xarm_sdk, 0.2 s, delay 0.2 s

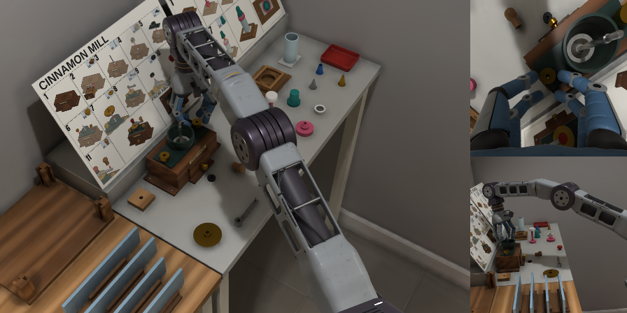R 943 -327 91, -17 12 -98, 60 80 0, 29, tips 18 -23 146, 18 22 146, -18 17 145, -18 -17 145. Camera 252 534 1194, 36 -55 -75, -83 -55 1
arm.set_servo_cartesian([942.7, -326.7, 91.4, -179.8, -11.9, 143.2])
arm.set_gripper_position(195)
arm.move_thumb(18.3, -23.2, 146.0)
arm.move_index(18.4, 21.8, 146.0)
arm.move_middle(-18.4, 16.7, 144.5)
arm.move_ring(-18.4, -17.1, 144.8)

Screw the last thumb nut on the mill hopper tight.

arm.set_servo_cartesian([943.0, -326.1, 91.7, -179.8, -11.9, 145.7])
arm.set_gripper_position(175)
arm.move_thumb(18.3, -21.0, 146.1)
arm.move_index(18.4, 19.2, 146.5)
arm.move_middle(-18.4, 19.0, 146.4)
arm.move_ring(-18.4, -18.8, 146.5)
